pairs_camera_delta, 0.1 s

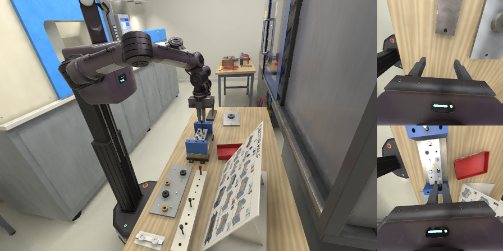R 67 -30 897, 9 88 46, 96 4 -27, 10. L 124 -81 1214, 11 87 49, 96 3 -26, 72. Base. Camera 624, -10 -87 -49

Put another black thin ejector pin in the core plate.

R: position x=+9 y=-20 z=+43 rotation rx=-0.4 ry=-0.3 rz=-0.4 grip=-10 | L: position x=+0 y=+0 z=+1 rotation rx=+0.1 ry=+0.0 rz=+0.0 | base forward=+0 left=+0 turn_left=+0.0
